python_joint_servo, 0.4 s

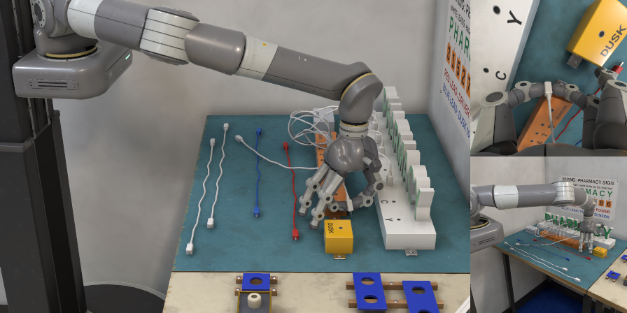R joints 42 86 65 69 125 -85 19, 720 -136 825, -3 -6 -100, -86 -50 5, 8, tips 0 -18 157, 30 94 177, 0 13 160, -30 94 176. Torso joints 838. Base. Camera 768 -1593 1660, -18 88 -44, 98 18 -3
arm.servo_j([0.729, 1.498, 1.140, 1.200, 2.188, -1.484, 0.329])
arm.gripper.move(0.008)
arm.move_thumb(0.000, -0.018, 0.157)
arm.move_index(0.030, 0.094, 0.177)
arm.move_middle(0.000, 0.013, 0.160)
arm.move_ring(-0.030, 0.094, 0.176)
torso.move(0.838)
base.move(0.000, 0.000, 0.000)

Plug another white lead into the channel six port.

arm.servo_j([0.732, 1.479, 1.117, 1.261, 2.129, -1.443, 0.380])
arm.gripper.move(0.000)
arm.move_thumb(0.000, -0.015, 0.156)
arm.move_index(0.030, 0.094, 0.176)
arm.move_middle(0.000, 0.007, 0.158)
arm.move_ring(-0.030, 0.095, 0.176)
